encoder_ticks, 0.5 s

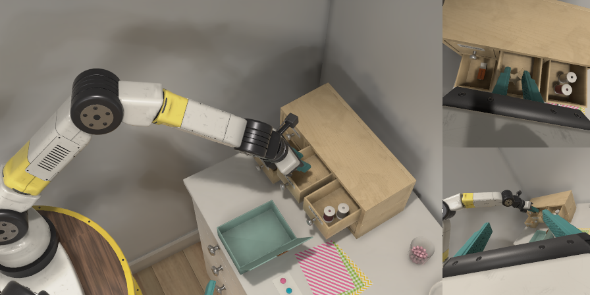R joints 67 6 9 113 65 96 71, 451 -337 1242, 62 77 -18, 69 -64 -34, 110. L joints -13 44 8 84 133 -32 52, 793 -12 979, 53 1 -85, 2 -100 0, 26. Camera 304 -673 2350, 20 49 -85, 89 -46 -5
2814,2115,2148,3333,2792,3145,2856,110,1902,2546,2137,3000,3561,1688,2635,26

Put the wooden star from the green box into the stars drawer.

2814,2114,2148,3334,2792,3146,2856,110,1890,2599,2102,3001,3524,1744,2685,18
